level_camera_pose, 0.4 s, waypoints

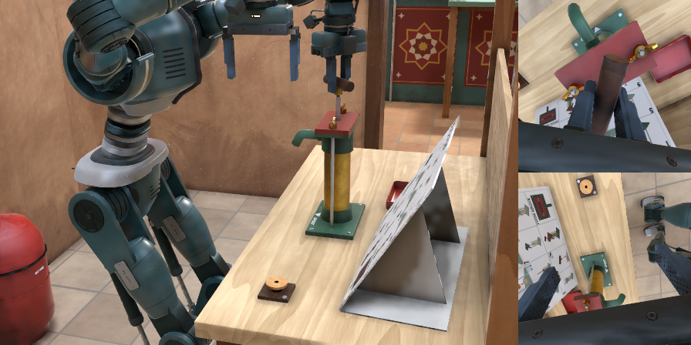R -2 271 1186, 1 100 0, -96 1 29, 110. L 163 353 1397, 0 100 0, 89 0 47, 22. Base. Camera 681, -1 37 93, 100 3 0
R499568547501600500404501529110 L541588599500600500589500547022 B500500500

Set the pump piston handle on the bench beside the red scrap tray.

R500568547 L541587599500600500589500546010
